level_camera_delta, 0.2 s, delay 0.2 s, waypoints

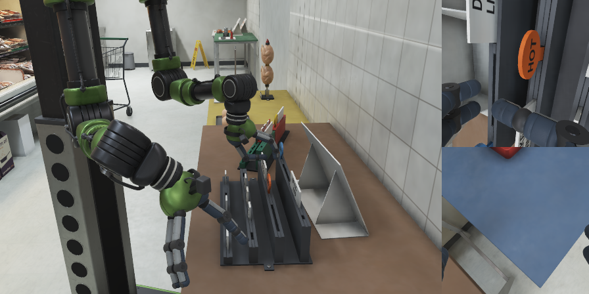R -24 409 536, 42 81 -40, -69 0 -72, 126, tips 0 -75 146, 12 74 147, -12 74 147. L 113 461 1050, 56 83 0, -83 56 1, 12, tips 0 -11 133, 12 -41 147, -12 -41 146. Base. Camera 622, -1 37 93, 100 2 0

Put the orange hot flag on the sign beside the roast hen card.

R500500500501499500500 L495510459499499501499t500500500i500501501m500501501 B500499500
